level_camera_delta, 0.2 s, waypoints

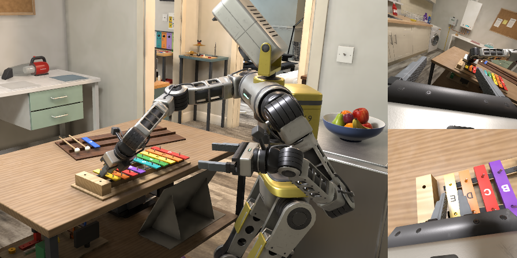R -282 598 1420, -52 74 42, 62 0 78, 24. L 57 401 1087, -94 7 33, 32 -8 94, 110. Base. Camera 1492, 1 29 96, 100 -4 0

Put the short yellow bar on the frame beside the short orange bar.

R500504500500500500490 B500500500
